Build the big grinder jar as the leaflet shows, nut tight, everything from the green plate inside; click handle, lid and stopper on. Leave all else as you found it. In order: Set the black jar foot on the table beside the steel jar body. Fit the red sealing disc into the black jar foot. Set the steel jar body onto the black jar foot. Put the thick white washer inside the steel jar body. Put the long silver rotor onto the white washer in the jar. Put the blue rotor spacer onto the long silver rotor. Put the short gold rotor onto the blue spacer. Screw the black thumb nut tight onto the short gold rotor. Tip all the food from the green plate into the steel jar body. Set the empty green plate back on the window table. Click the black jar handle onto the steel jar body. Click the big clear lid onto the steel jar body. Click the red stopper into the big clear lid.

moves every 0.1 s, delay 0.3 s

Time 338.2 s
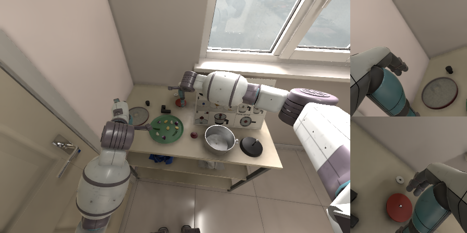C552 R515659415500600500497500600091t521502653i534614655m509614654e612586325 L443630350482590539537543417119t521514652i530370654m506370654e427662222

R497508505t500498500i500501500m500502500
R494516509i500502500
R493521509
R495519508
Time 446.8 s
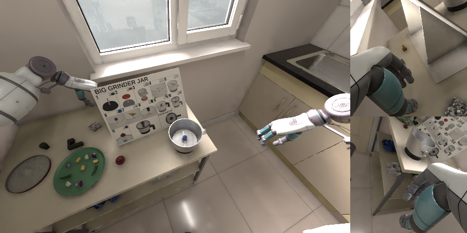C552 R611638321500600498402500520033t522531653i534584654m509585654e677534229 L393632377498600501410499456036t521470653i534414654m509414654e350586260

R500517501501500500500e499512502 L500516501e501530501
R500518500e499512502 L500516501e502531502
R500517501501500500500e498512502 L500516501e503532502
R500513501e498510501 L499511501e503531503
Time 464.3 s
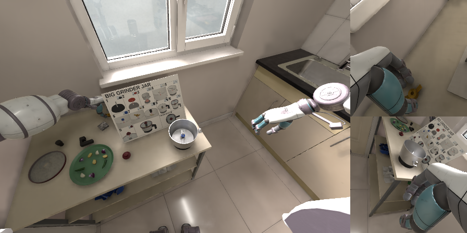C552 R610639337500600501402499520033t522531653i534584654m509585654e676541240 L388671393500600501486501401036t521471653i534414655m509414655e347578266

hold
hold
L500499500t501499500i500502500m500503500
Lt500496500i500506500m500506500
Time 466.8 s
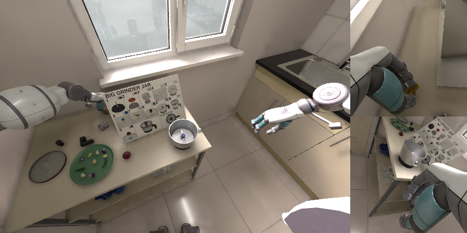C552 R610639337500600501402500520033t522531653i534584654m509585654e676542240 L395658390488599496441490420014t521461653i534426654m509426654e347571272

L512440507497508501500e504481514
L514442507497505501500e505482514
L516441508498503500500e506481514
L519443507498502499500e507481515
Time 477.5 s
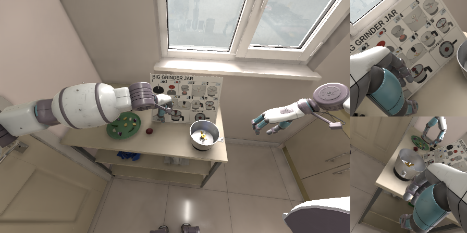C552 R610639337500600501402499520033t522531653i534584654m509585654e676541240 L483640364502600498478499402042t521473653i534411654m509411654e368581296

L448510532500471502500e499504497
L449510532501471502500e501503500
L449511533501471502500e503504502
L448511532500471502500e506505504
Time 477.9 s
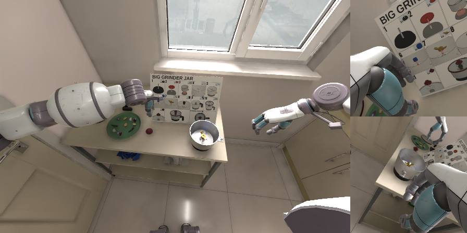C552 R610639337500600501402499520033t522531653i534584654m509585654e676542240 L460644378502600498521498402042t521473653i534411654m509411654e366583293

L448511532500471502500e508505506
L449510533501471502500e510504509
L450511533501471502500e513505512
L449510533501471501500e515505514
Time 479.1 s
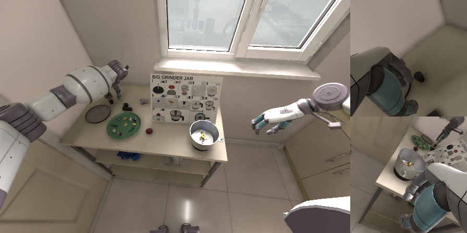C552 R610639337500600500402500520033t522531653i534584654m509585654e676542240 L393657418500600499600500492042t521473653i534411654m509411655e385587309

hold
hold
hold
L500501501
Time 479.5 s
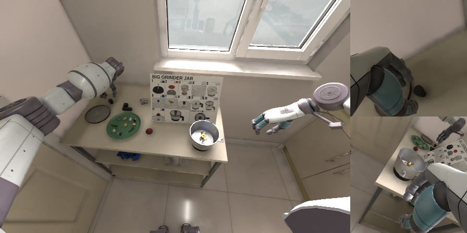C552 R610639337500600501402499520033t522531653i534584654m509585654e676541240 L387658421499600499600501504042t521473653i534411654m509411655e389586312

L497505502
L492514505
L490521505
L492523505
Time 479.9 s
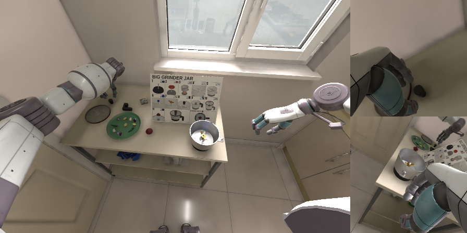C552 R610639337500600501402499520033t522531653i534584654m509585654e676541240 L387658422499600500600501504042t521473653i534411654m509411655e389587312

L495520503
L498516501
L500510500
hold
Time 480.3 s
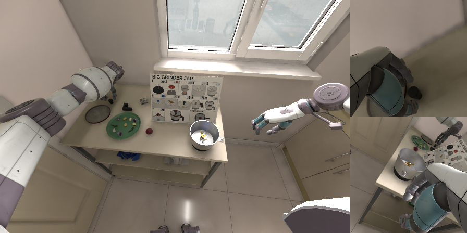C552 R610639337500600501402500520033t522531653i534584654m509585654e676541240 L384667424499600499600501504042t521473653i534411654m509411655e394590313

L500501500
hold
hold
hold
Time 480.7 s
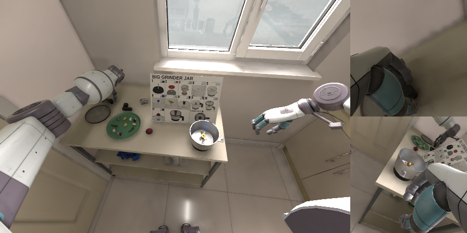C552 R610638337500600501402499520033t522531653i534584654m509585654e676541240 L383670424499600500600501504042t521473653i534411654m509411655e395591313

Lt500498500i500501500m500502500
Lt500495500i500505500m500505500
Lt500492500i500508500m500509500
Lt500490500i500510500m500510500
Lt500499500i500501500m500501500
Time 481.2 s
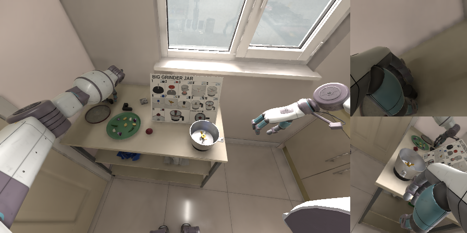C552 R610639337500600501402499520033t522531653i534584654m509585654e676541240 L383670424499600500600501504040t521472653i534412654m509412655e395591313

Lt501492498i499504499m500504498
Lt501484496i499507498m499507497
Lt502478494i499511497m499511496
Li499510497
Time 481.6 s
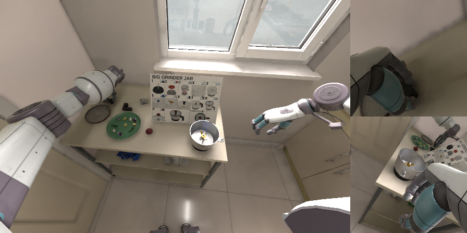C552 R610639337500600501402499520033t522531653i534584654m509585654e676541240 L383670424499600500600501504026t521465653i534419654m509419655e395591313

Li498511497m500511496
hold
Lt502480494
hold
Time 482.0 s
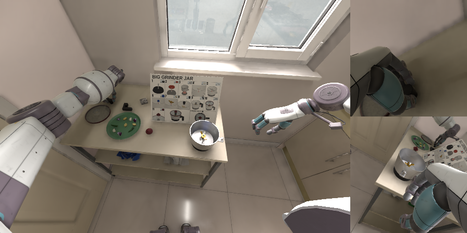C552 R610638337500600501402499520033t522531653i534584654m509585654e676541240 L383670424499600500600501504020t522461652i534421654m509420654e395591313

L501498499
L502487499500502499500e490492497
L505475497500504499500
L518466491500508500500
L532467483500512500500
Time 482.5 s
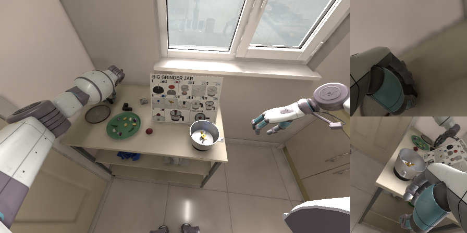C552 R610639337500600501402499520033t522531653i534584654m509585654e676541240 L384670423499600500600501503020t522462653i533422654m509421654e393590313

L543471477500514500500e474493484
L549476474499515499500e479494487
L554482473499515499500e486497490
L555486472499515499500e491499492
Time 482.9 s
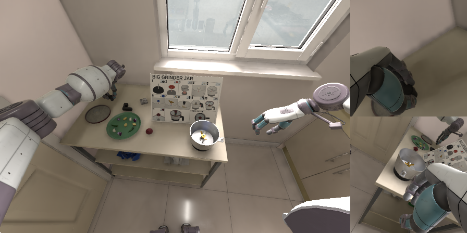C552 R610639337499600501402499520033t522531653i534584654m509585654e676541240 L393656419498600501599502489020t522462653i533422654m509421654e382586307

L555488472499516499500e494500495
L556490472499516499500e498502498
L556492471499515499500e501503500
L556491472499515499500e504501502
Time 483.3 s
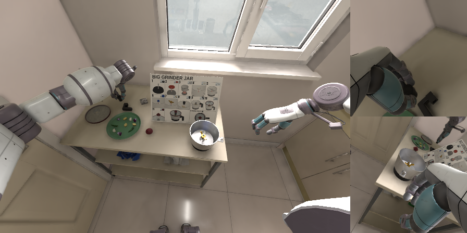C552 R610639337499600501402499520033t522531653i534584654m509585654e676542240 L416648407499600501594502467020t522462653i533422654m509421654e377586303

L556492471499515499500e507502505
L557493471499515499500e510503507
L557493472499515499500e512504509
L556491472499516500500e515502510
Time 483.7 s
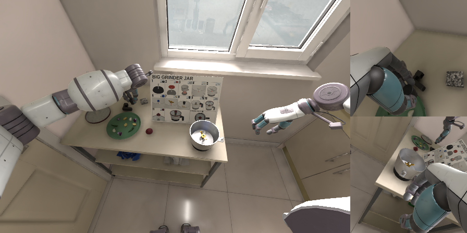C552 R610639337500600501402499520033t522531653i534584654m509585654e676542240 L441644395499600501584502446020t522462653i533422654m509421654e378587304

L556493471499516500500e517503511
L556491472500515499500e519503513
L555492472500515499500e522503514
L555492472499515500500e524503515
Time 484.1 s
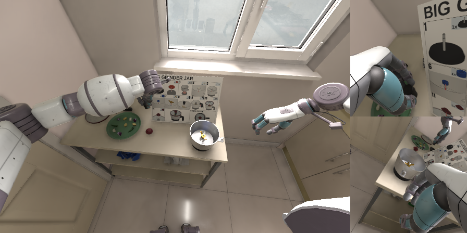C552 R610639337500600501402499520033t522531653i534584654m509585654e676542240 L465641382499600501569502428020t522462653i533422654m509421654e385588308

L555491472499515500500e527502515
L555493471499515500500e529503515
L555492471500515499500e531502516
L555493472500515499500e533502516
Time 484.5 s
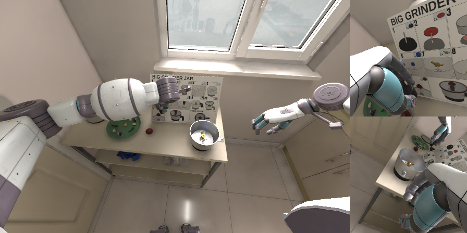C552 R610638337500600501402500520033t522531653i534584654m509585654e676542240 L489637370499600501551502414020t522462653i533422654m509421654e395589315

L555495472500516500500e536502515
L556494472500516500500e538501514
L556497471499515499500e540502512
L552503472499514499500e538504510
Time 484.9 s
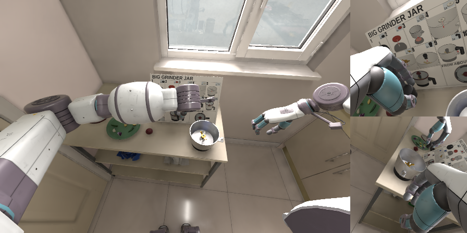C552 R610639337500600500402500520033t522531653i534584654m509585654e676541240 L513635358499600502530502405020t522462653i533422654m509421654e410590322

L538516480500511499500e527509504
L523529488500507499500e514514497
L509531495500504499500
L501524499
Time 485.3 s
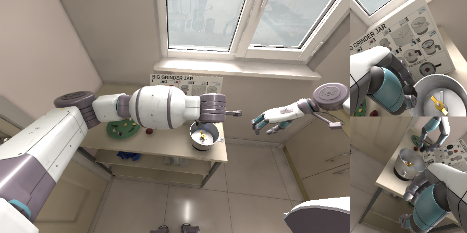C552 R610639337500600500402500520033t522531653i534584654m509585654e676542240 L537635346499600502509502400020t522462653i533422654m509421654e426591326

L498514500
hold
hold
Lt501480493i499510497m499510497
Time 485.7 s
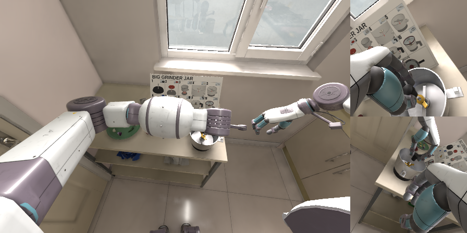C552 R610639337500600501402500520033t522531653i534584654m509585654e676542240 L541647344500600502503502400020t522462653i533422654m509421654e427597324

hold
L501501500
L502502499
L502503499
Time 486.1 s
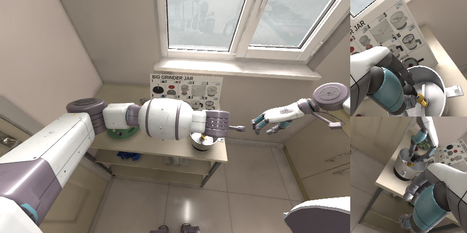C552 R610639337500600501402499520033t522531653i534584654m509585654e676542240 L541647344500600502504502400020t521462652i534422654m509421654e426597324

L501503499
L501503499
L500503500
L499504501
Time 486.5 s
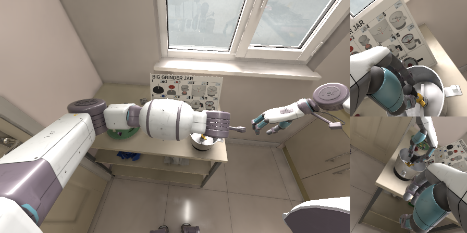C552 R610639337500600501402499520033t522531653i534584654m509585654e676542240 L541648344500600502504502400020t521461652i534422654m509420654e427597324

L499504501
L500504501
L500504500
L500504499
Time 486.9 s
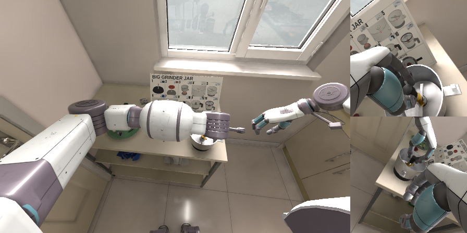C552 R610639337500600501402499520033t522531653i534584654m509585654e676542240 L541650344500600502504502400020t521461652i534422654m509420654e427598323

L500504500
L500504500e500498501
L500503500
hold
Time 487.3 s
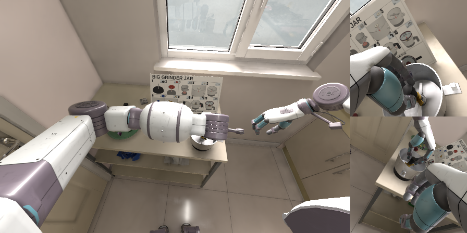C552 R610639337500600501402499520033t522531653i534584654m509585654e676542240 L541651344500600502504502400020t521461652i534422654m509420654e427599323

L500500501500500500500
hold
hold
hold
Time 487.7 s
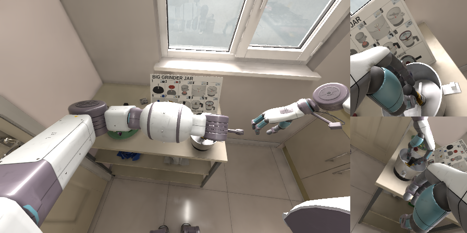C552 R610639337500600501402500520033t522531653i534584654m509585654e676542240 L541652344500600502504502400020t521462652i534422654m509421654e427598323

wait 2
L500501500500502500500
L500501500500510500500t502481495i498508498
L499501500500520500500t502483495m500508497
L499502500499535500500t502484496i499507498e465475501
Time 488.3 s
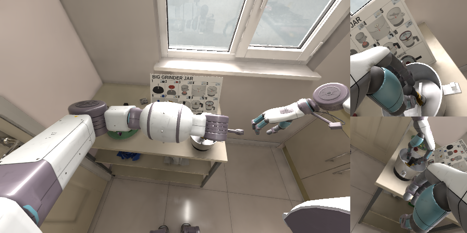C552 R610639337500600501402499520033t522531653i534584654m509585654e676542240 L541652344500600502503502400020t521462652i534422654m509421654e427598323

L499502500499548500500t502485496m500507497
L499502500499552499500e458461500
L499503499499551499500t501486496i499506498
L499503499499544498500m500507498e481458506
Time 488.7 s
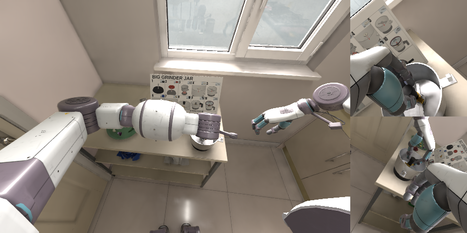C552 R610639337499600501402499520033t522531653i534584654m509585654e676542240 L541652345500600502465502407020t521463653i533422654m509421654e414588324

L499503499499536498500
L500503499499531499500
L500503499498529500500
L500503500498527500500
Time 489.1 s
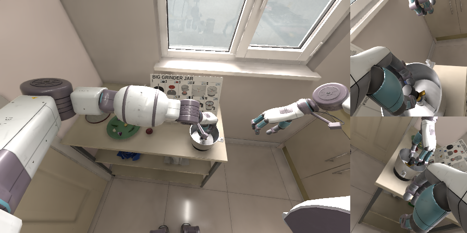C552 R610639337500600500402500520033t522531653i534584654m509585654e676542240 L541652344501600502413502451020t521462652i534422654m509421654e406570326

L500503500499525500500
L500503500499524500500
L500503500499525500500
L500503500499528500500e505539496
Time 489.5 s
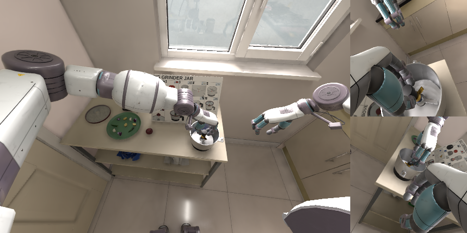C552 R610639337500600501402500520033t522531653i534584654m509585654e676542240 L541652344502600500400502491021t521462652i533422654m509421654e410556331

L501502500499533500500e509556493
L500502499499536499500
L500503499499541500500
L501503499500548501500t503486496
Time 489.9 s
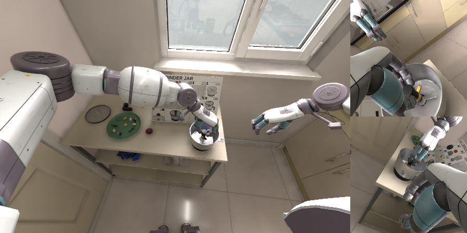C552 R610639337500600501402500520033t522531653i534584654m509585654e676542240 L541652345502600499405502531021t521463652i534422654m509421654e413570329

L501503499500552501500e557504511
L501503499500554501500
L501503499500555501500e562491509
L501503499500555501500
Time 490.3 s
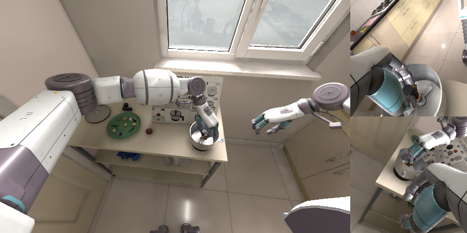C552 R610639337500600501402500520033t522531653i534584654m509585654e676542240 L541652345502600498443502582021t521463652i533422654m509421654e430577332

L501503499500555502500e553498502
L501503499501555502500
L500503499501556501500e535503497
L500502499501556501500
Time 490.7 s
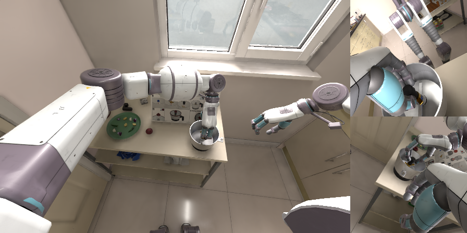C552 R610639337500600500402500520033t522531653i534584654m509585654e676542240 L541652345501600498521502598021t522463652i533422654m509421654e453575335

L500502499501550501500e518494500
L500503499501542502500e510497500
L499502499501528501500
L499502499501512501500
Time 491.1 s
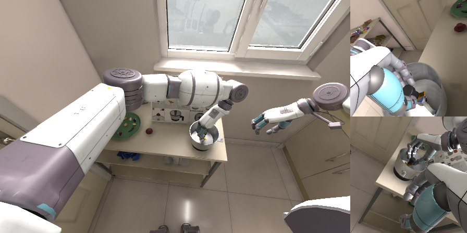C552 R610639337500600501402499520033t522531653i534584654m509585654e676542240 L541652345499600498585501552021t522463652i534422654m509422654e464573335

L499502499500503501500
hold
hold
Lt500485497e502494501
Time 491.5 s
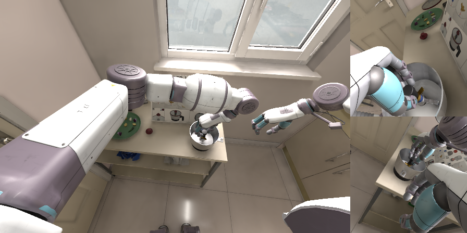C552 R610639337500600501402499520033t522531653i534584654m509585654e676542240 L541652345498600500598502521021t523463652i534422654m509422654e465572335

Le505482503
L499503500e507474504
R500500500 Le509472503
Le510472502
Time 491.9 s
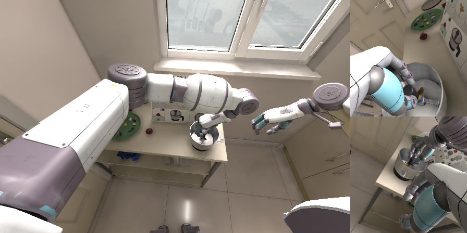C552 R610639337500600501402499520033t522531653i534584654m509585654e676542240 L541652345498600500598502521021t523463653i534422654m509422654e466568335

Lt499486496i499505499m500505498e510475501
hold
Lt499487496
Li499505499
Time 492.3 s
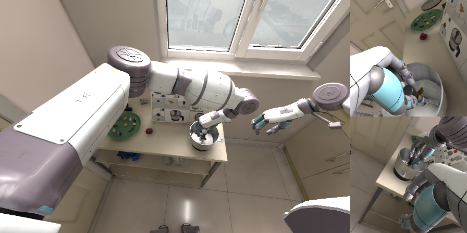C552 R610639337500600501402499520033t522531653i534584654m509585654e676542240 L541652345498600500598502521021t522463653i534422654m509422654e470556337

L498503499
Lt500485496m499506498
Lt500487497m499505498
Lt500494499i500502500m500502500
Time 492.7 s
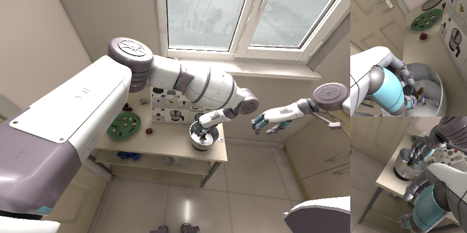C552 R610639337500600501402499520033t522531653i534584654m509585654e676542240 L541652345498600500598502521021t522464653i533423654m509422654e471555336

L499502500500499500500t500501500i500499500m501500500e497508500
L499502500500495499500m501499500e492517500
L499502500500489498500t500501500i500499500m500499500e491511500
L499501500502473495500i500498500m500498500
L499501500505456491500t500501500i500497500m500497500e468512502
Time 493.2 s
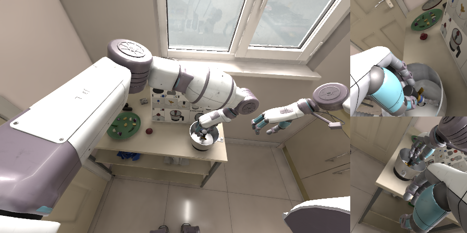C552 R610639337500600501402499520033t522531653i534584654m509585654e676542240 L541652345498600500597502524024t521465653i534422654m510421654e469558337

L498502498507447490500t500504500i500494500m500494500
L498500497509445491500i500494500m500494500e455511500
L499500497509445493500
L501500497509445496500m500499500e462506498
